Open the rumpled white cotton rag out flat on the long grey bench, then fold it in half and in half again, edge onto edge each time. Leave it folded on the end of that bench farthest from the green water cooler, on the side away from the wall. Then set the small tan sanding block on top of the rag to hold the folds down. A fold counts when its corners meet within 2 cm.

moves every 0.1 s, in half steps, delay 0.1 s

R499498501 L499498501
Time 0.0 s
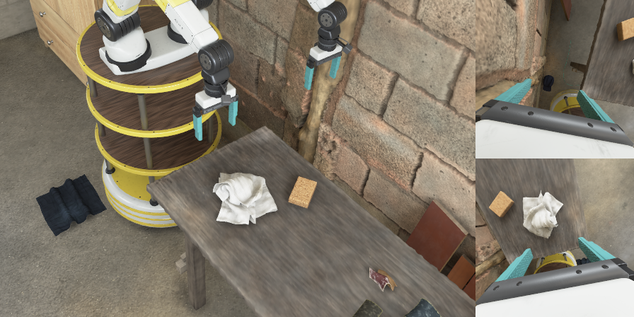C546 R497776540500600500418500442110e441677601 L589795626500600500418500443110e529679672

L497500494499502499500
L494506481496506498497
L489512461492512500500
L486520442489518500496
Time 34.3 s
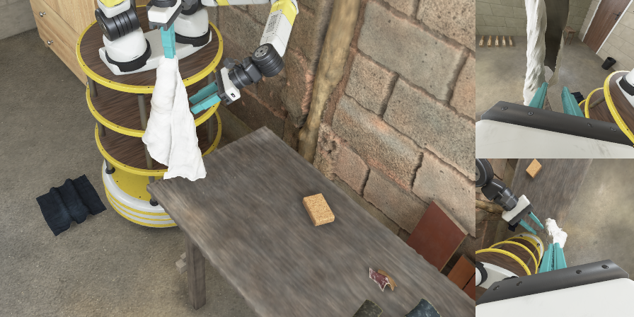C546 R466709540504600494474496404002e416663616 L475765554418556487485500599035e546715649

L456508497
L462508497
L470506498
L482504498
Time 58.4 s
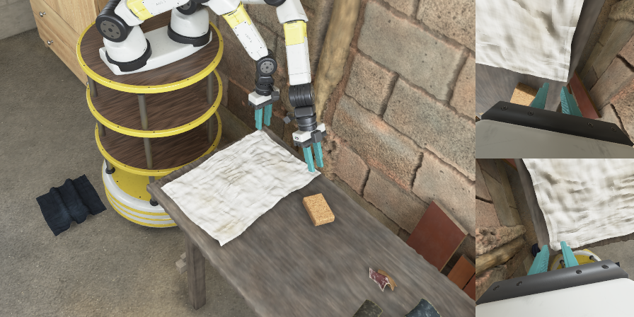C546 R539834609503599489422496438030e482697624 L584834556526588461579504561030e547717648

R497498500
R497500500500500500497 L497500503500500500496
R499506501 L500504506500498500500
R501514501 L503510509500496500500e506512500
R503524500 L505520514500496500500e506516497
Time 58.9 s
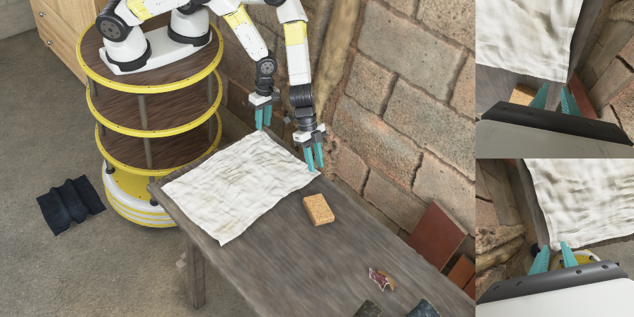C546 R539836609503599489422496438027e483699624 L584836557526588461578504562026e547718648

R503532503 L508528517500496497500e502516493
R501534501 L504528513500496497500e500518489
R500530500 L501526507e500520489
R499520501 L500518503e502518490
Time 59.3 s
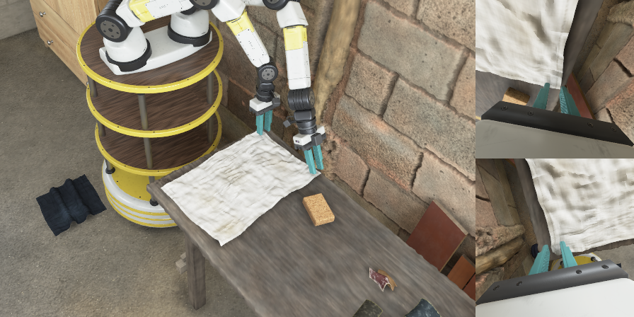C546 R540843609503599489422496438027e487704624 L586842559528588462577503564026e547721646

R499510501 L500510503e502514493
R497504500
L496500501
hold
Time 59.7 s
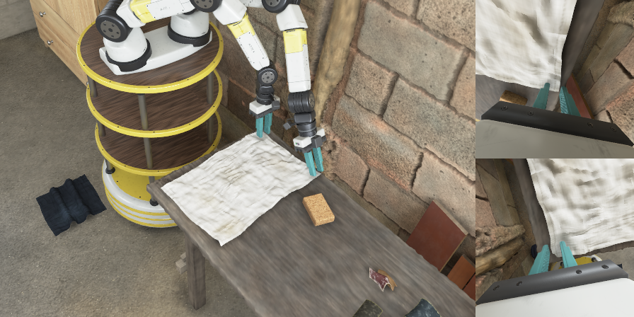C546 R540845609503599489422496438027e488705624 L586844560528588462577503564026e547722645

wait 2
R499500501 L497500500
R499504501 L499500499
R499504499 L499500499
R499506499 L497502500
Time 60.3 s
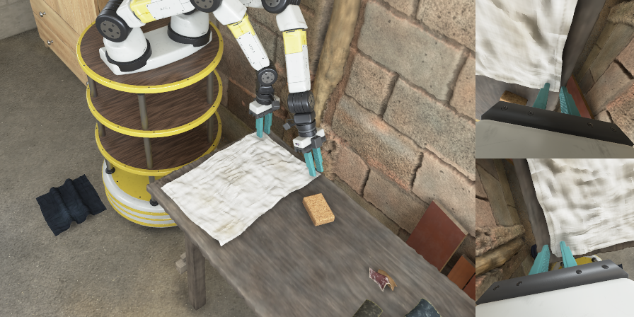C546 R540845609503599489422496438026e488705624 L586844560528588462577503564026e547722645

L497502500
hold
R499504499 L499504499
hold
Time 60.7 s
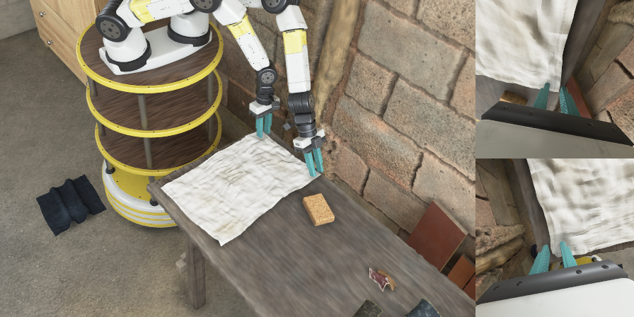C546 R540845609503599490422496438026e487706623 L586844559528588462577503564026e547723645

hold
R497504500499500499473 L497504503500500500474
hold
hold
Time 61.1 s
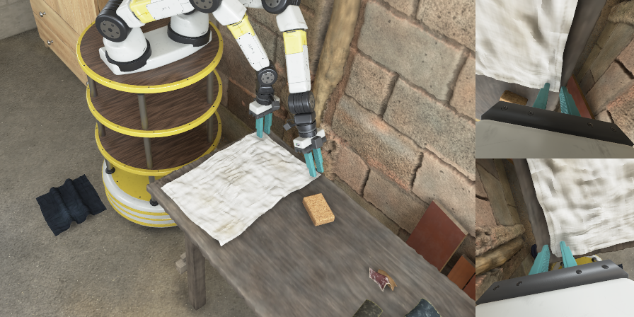C546 R540845609504599490422496438026e487705623 L586844559528588462577503564026e547723645

hold
hold
R499504501
hold
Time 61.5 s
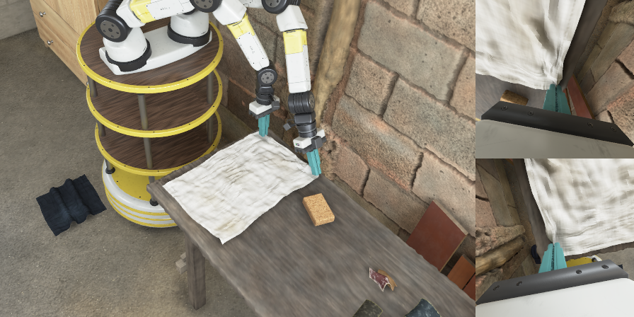C546 R540845609503599489422496438002e488705624 L586844559528588462577504564002e547722645

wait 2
R494498497 L494498500
R489488494 L490488495
R479468487 L481468485
R470452479 L471450478
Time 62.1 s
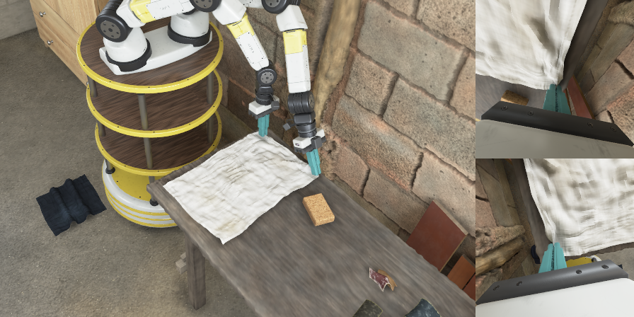C546 R538842608504599489422496438002e485702623 L584841557528588462577503564002e546720645

R460438469 L460436469499500499500
R452430463 L453430462497498500500
R445426459501500501500 L446426454497498500500
R439426453 L442426453497500500500
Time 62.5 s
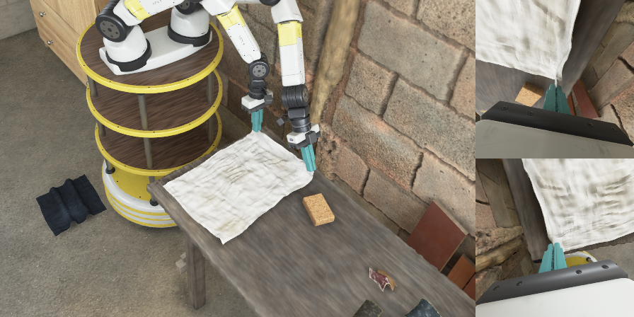C546 R530830601504599489422496438002e473690618 L576829550528588461576504564002e540712643

R437426450 L439424450496500498500
R438426451501502501500 L438422448496500498500
R438426451 L438424448496500498500
R437426450501500501500 L440426447496498501500
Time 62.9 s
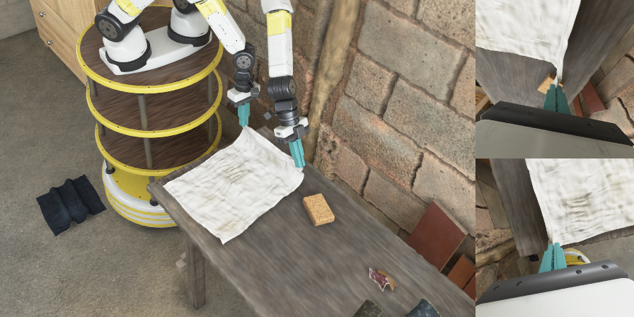C546 R517813590503599490422496438002e456678614 L563812539529586459576505564002e532704640

R434432450 L438430446496498501500
R431440447503500503500 L434438444496500498500
R427456442 L431454441494500497500e466506466
R426474441 L427472437494500500500e466518458
